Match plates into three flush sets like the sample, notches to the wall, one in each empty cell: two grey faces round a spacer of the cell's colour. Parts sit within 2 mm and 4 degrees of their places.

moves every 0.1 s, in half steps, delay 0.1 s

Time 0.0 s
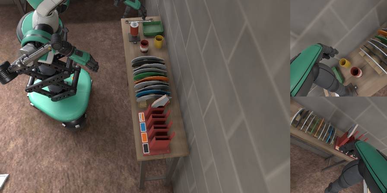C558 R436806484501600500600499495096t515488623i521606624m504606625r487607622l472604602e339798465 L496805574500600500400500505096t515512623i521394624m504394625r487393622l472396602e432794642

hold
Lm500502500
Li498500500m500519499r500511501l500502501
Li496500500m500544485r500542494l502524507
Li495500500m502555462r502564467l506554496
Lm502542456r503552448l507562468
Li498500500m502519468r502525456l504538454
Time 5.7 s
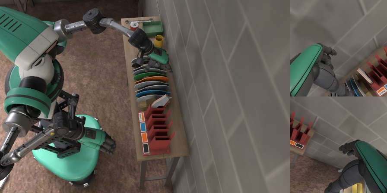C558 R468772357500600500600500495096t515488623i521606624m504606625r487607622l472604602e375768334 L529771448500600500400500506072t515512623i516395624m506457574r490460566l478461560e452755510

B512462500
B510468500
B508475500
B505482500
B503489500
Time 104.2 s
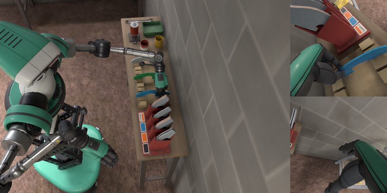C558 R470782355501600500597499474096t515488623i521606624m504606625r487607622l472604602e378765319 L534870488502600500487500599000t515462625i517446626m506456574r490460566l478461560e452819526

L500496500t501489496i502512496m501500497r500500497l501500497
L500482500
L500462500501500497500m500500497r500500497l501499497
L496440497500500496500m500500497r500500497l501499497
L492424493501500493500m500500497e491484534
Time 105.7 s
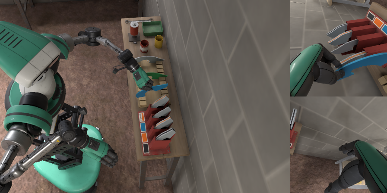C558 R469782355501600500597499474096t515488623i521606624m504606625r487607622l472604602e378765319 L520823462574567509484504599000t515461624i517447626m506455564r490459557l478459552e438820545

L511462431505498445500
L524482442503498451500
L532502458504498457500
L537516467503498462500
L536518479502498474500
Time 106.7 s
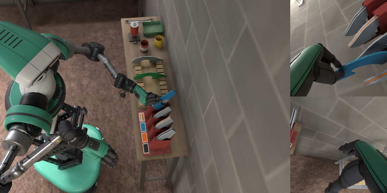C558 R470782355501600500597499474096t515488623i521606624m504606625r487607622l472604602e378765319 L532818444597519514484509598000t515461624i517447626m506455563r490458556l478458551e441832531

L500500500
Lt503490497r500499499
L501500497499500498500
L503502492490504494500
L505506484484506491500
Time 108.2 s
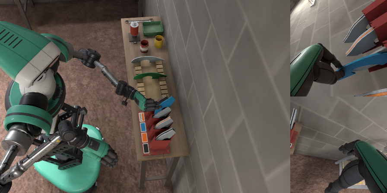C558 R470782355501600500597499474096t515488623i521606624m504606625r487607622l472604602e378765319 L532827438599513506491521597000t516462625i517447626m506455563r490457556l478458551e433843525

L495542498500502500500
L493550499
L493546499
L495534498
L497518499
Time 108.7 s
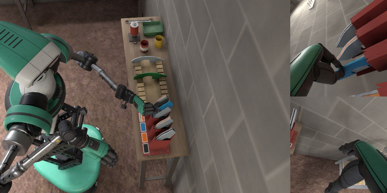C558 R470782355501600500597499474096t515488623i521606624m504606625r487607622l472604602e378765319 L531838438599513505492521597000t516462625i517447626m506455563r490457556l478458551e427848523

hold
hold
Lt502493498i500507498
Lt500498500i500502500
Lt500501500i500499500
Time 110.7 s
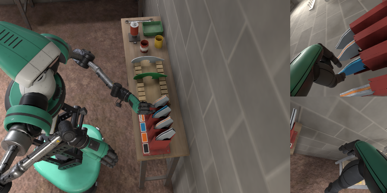C558 R469782355501600500597499474096t515488623i521606624m504606625r487607622l472604602e378765319 L522839445598521504491521597006t515468624i516438626m507456573r490460566l479461559e423845534

L489504612504502537500m500500501
L497506624503502539500m500501501
L500510624501502540500
L504508618503502539500
L505508613502500538500
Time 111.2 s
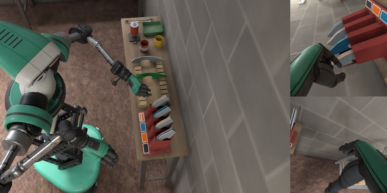C558 R470782355501600500597499474096t515488623i521606624m504606625r487607622l472604602e378765319 L520842474586551502488516598005t515468624i516438626m507457574r490460566l479461559e421815560

L508508605502500533500
L510510596500500530500
L510510592500500530500
L510514601502500533500
L511516612502502538500
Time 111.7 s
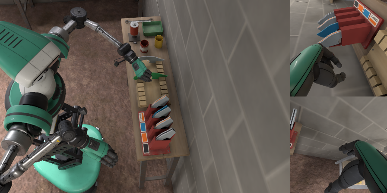C558 R470782355501600500597499474096t515488623i521606624m504606625r487607622l472604602e378765319 L521846500568573503485510598005t515468624i516438626m507457574r490460566l479461559e416800566

L512518621501504540500
L513518622501504540500
L514520621500504538500
L515522619500502538500
L516522611502502538500
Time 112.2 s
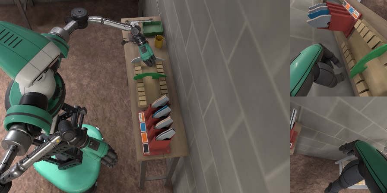C558 R469782355501600500597499474096t515488623i521606624m504606625r487607622l472604602e378765319 L524852531540592501485506599005t515468624i516438626m507457574r490460566l479461559e422801564

L515522601504502534500e567506460
L511522585503500528500e571500458
L508522571503500523500
L506524549502500517500
L505526531504500512500
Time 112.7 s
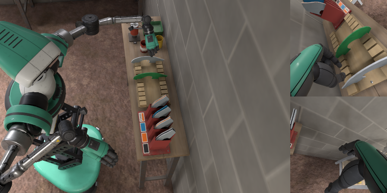C558 R470782355501600500597499474096t515488623i521606624m504606625r487607622l472604602e378765319 L525858552518598500486502599005t515468624i516438626m507457574r490460566l479461559e438803553

L503518514
L500508504
L499500503
hold
hold
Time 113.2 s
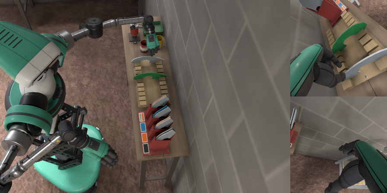C558 R469782355501600500597499474096t515488623i521606624m504606625r487607622l472604602e378765319 L526860554516599502486500599005t515468624i516438626m507457574r490460566l479461559e441803550

L503518501501500502500
L503536501
L502540499
L503534501
L501524502
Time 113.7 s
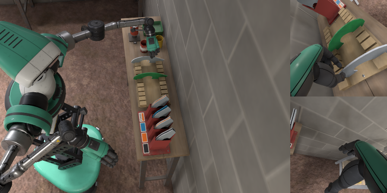C558 R470782355501600500597499474096t515488623i521606624m504606625r487607622l472604602e378765319 L526867554515599502486500599005t515468624i516438626m507457574r490460566l479461559e445805546

L500516500
hold
hold
hold
Lt500495500i501506500
hold
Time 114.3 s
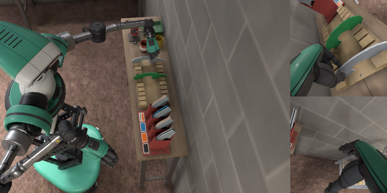C558 R470782355501600500597499474096t515488623i521606624m504606625r487607622l472604602e378765319 L526869554515599502486500599005t515468624i516439626m507457574r490460566l479461559e446806544

Li501507500
Lt500496500i501507499
Lt500496500
Lt500499500i500502499
Lt500495498i500506498m500500499r500500499
Lt501491496i501510496m500500497r500500497l500500498
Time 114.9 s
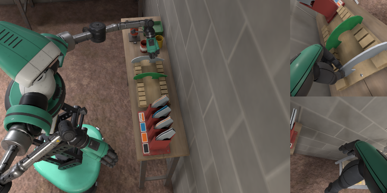C558 R470782355501600500597499474096t515488623i521606624m504606625r487607622l472604602e378765319 L526869554515599502486500599000t515463625i516446626m507457574r490460566l479461559e446806544

L500492500t501490496i502511496l501500497
L500474500m500500497r500500497
L500452496t501490497m500500497r500500497l501499497
L498432488500500496500m500500497r500500497
L496428471502500490500m500500497r500500497l500500498
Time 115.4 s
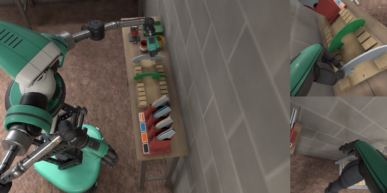C558 R470782355501600500597499474096t515488623i521606624m504606625r487607622l472604602e378765319 L526861553516599502486500599000t515462624i517447625m507457569r490460561l479460555e441804549

L491434448502500483500m500500497r500500497l500500498e432482563
L489444427500500479500e430482555
L486444405499500473500m500500497r500499498l500499498e429480549
L485444390500500466500
L483444382501498463500
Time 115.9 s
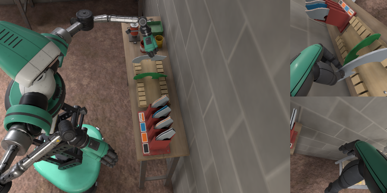C558 R470782355501600500597500474096t515488623i521606624m504606625r487607622l472604602e378765319 L524845534536593505485500599000t515462624i517447625m507457565r491460558l479460552e424799563

L483442382501498463500m500499498r499499499l500499499
L485444381501500463500
L485448381501500463500
L484450380501500463500m500499499r500499499l500499499
L484452380503500462500
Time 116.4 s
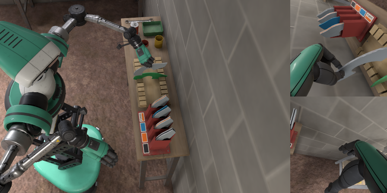C558 R470782355501600500597499474096t515488623i521606624m504606625r487607622l472604602e378765319 L521831504564577508484503599000t515462624i517447625m507455563r490459557l478459551e417796566

L486454379503500462500
L487454378502498461500
L487452380503498462500e550524471
L488452382503498462500e561532461
L493454384502498461500
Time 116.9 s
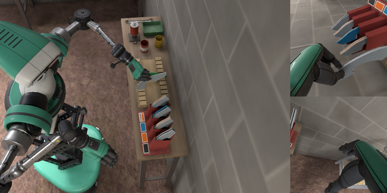C558 R470782355501600500597499474096t515488623i521606624m504606625r487607622l472604602e378765319 L519818473585551511484505599000t515462624i517447625m507455562r490458556l478458551e428801560

L500462385503498458500
L514480398503498455500
L530504416503498455500
L541522440504498460500
L547530460505498466500
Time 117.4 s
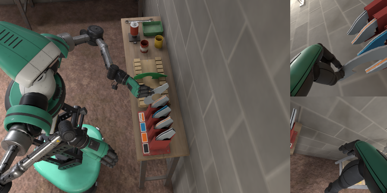C558 R470782355501600500597499474096t515488623i521606624m504606625r487607622l472604602e378765319 L523813450597520514484508598000t515462624i517447625m507455562r490458556l478458551e441815546

L543528475504500478500
L535522486502500487500
L520510494
hold
L501498502
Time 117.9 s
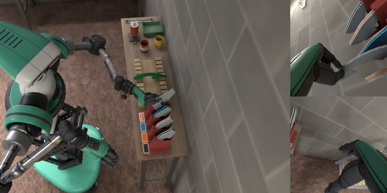C558 R470782355501600500597499474096t515488623i521606624m504606625r487607622l472604602e378765319 L531818444599506515485509598000t515462624i517447625m507455562r490458556l478458551e443824537

hold
hold
L500500500
L503502496498500496500
L505504488494502494500
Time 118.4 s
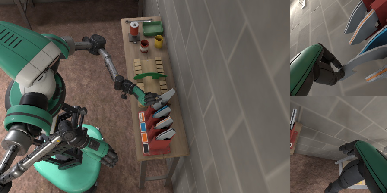C558 R470782355501600500597499474096t515488623i521606624m504606625r487607622l472604602e378765319 L532818444599505515485509598000t515462624i517447625m507455562r490458556l478458551e443825536

L507506483491504491500
L506508481488504490500
L505512484492502493500
L499518489e494514489
L495522496501502497500
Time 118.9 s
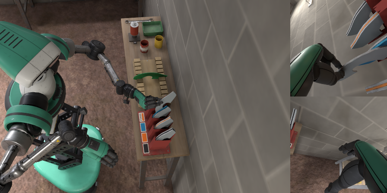C558 R470782355501600500597499474096t515488623i521606624m504606625r487607622l472604602e378765319 L533821440599501512488517598000t515462624i517447625m507455562r490458556l478458551e441831532

L495524498502502499500
L497524499503502501500
L498524496505502502500
L498524496507502501500
L497524495507502501500
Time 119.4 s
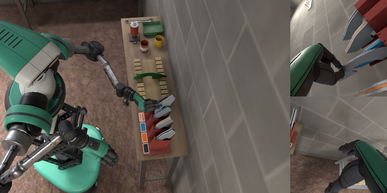C558 R470782355501600500597499474096t515488623i521606624m504606625r487607622l472604602e378765319 L532827439599500511489513599000t515462624i517447625m507455562r490458556l478458551e440832532

L495524496504502500500
L495528498
L496532500500502500500
L496532502
L494534501
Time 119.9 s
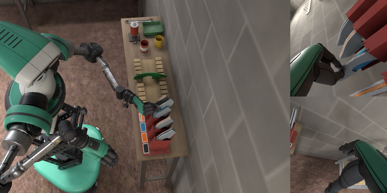C558 R470782355501600500597499474096t515488623i521606624m504606625r487607622l472604602e378765319 L532835439600500509491511599000t515462624i517447625m507455562r490458556l478458551e437836531

L494532501
L496526500
L497514499t502490497i501509497r500499499
hold
hold
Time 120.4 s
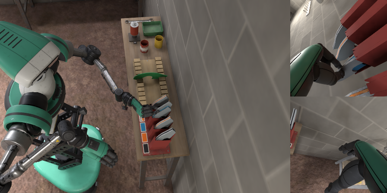C558 R469782355501600500597499474096t515488623i521606624m504606625r487607622l472604602e378765319 L530840439600500509491511599000t515462624i516447626m507455562r490457556l478458551e434839530

hold
L503502501t501495498i501505498
Lt500499500i500501500
Lt500501500i500499500
Lt500501500i500498500
Lt500502500i499497500
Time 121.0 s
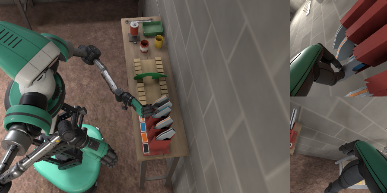C558 R469782355501600500597499474096t515488623i521606624m504606625r487607622l472604602e378765319 L530840439600500509491511599000t515464624i516446626m507455562r490457556l478458551e434839530

Lt500502500i499496500
Lt500505500i499491500m500500502r500501502l500501501
Lt500503500i499490500m500502507r500502506l501502505
Li499491500m500501505r500501505l500502504
Li500498500m500501507r500502504l501502504
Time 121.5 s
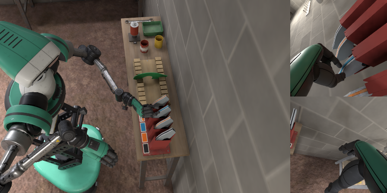C558 R470782355501600500597499474096t515488623i521606624m504606625r487607622l472604602e378765319 L531840439600500509491511599007t515468624i515437625m507456568r490459560l478460554e434839530

Li500502500m499500505r500501505l500501504
L498498501m499500505l501501504
L497496504r500499503l500500503
L495494512m500500502r500500502
L495492516
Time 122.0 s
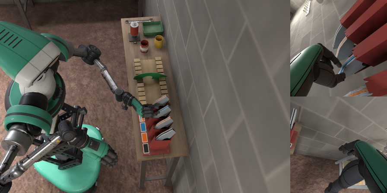C558 R470782355501600500597499474096t515488623i521606624m504606625r487607622l472604602e378765319 L530839440600500509491511599006t515468624i516438625m506456574r490460565l478461559e434839531

L498496517
L500502513
L507508510
L512510505
hold
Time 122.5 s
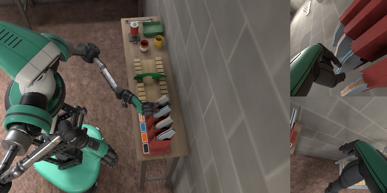C558 R469782355501600500597499474096t515488623i521606624m504606625r487607622l472604602e378765319 L530839443600500509491511599006t515468624i515438625m506456574r490460566l478461559e433839533

L499504503500498504500
L485500501501498515500
L463492499501500527500e522454533
L438478499501500536500
L420466504505498543500
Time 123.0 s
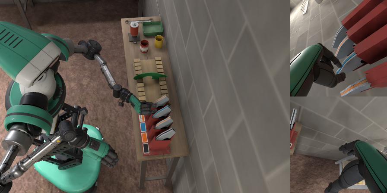C558 R470782355500600500597500474096t515488623i521606624m504606625r487607622l472604602e378765319 L525839443599512509490510599006t515468624i515438625m506456574r490460566l478461559e435834536

L412456506505498547500
L418452507505498545500
L429454508504500538500
L443458508502500530500
L458466506502500521500
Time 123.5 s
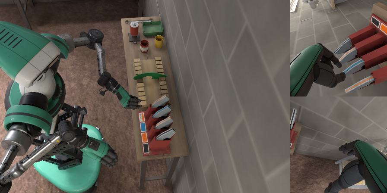C558 R470782355501600500597499474096t515488623i521606624m504606625r487607622l472604602e378765319 L503829444587548511487501599006t515468624i515438625m506456574r490460566l478461559e440818544

L472474503500498513500
L488486502
hold
hold
hold
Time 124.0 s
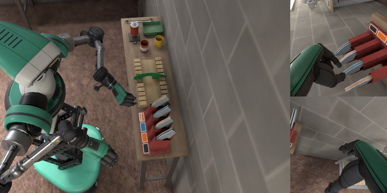C558 R470782355501600500597499474096t515488623i521606624m504606625r487607622l472604602e378765319 L499826445584553512486500599006t515468624i515438625m506456574r490460566l478461559e441816544

L500500500
hold
hold
hold
hold
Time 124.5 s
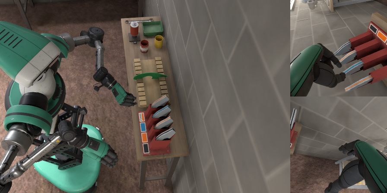C558 R470782355501600500597499474096t515488623i521606624m504606625r487607622l472604602e378765319 L500826445584553512486500599006t515468624i515438625m506456574r490460566l478461559e441816544

done
